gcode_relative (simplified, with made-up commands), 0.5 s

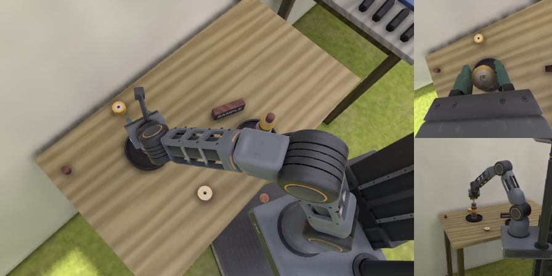R 409 -425 219, 12 -70 -71, -99 -17 1, 44. Base. Camera 420 -54 1000, -20 -31 -93, -93 36 8

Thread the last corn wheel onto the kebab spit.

G91 G1 X-0.6 Y0.3 Z-37.3 A0.0 B0.2 C0.0 S29.0
